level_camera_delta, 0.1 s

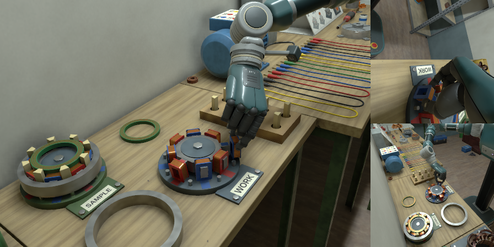R 80 361 533, -33 94 -5, 13 -1 -99, 13, tips 15 27 124, 15 65 125, 7 45 63, -10 42 56, -22 42 51. Base. Camera 418, -3 51 86, 100 6 0

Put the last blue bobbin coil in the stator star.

R496501499500500501487t502520494i503480493m500500500r500500500l500500500 B500500500
